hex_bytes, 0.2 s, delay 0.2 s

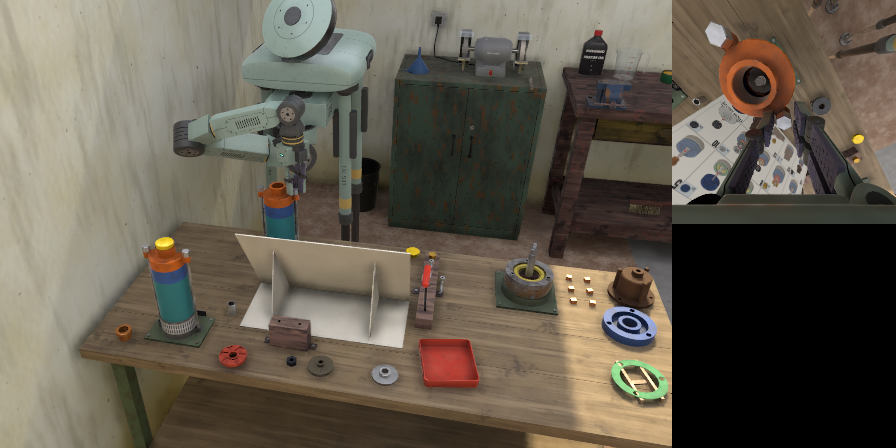R -127 855 1571, 0 100 0, 73 0 68, 25. Base. Camera 1142, 0 53 85, 100 0 0

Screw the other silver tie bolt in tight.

800800800800800800EF7800800800
